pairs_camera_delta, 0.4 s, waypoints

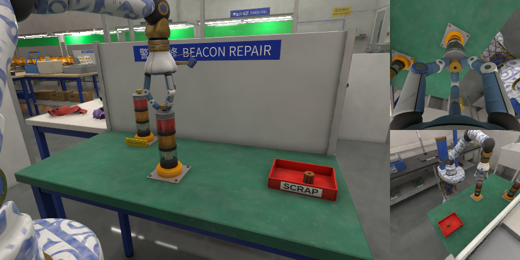R -92 -77 702, 4 95 32, -43 31 -85, 25, tips 0 -21 147, 19 10 147, -17 10 147. Base. Camera 389, -3 -94 -33

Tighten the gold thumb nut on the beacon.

rotation rx=-2.1 ry=-47.9 rz=-16.4 grip=+5 thumb thumb_x=+0 thumb_y=+0 thumb_z=+0 index index_x=+3 index_y=+1 index_z=-1 middle middle_x=-2 middle_y=+2 middle_z=-1 | base forward=+1 left=+0 turn_left=+0.0
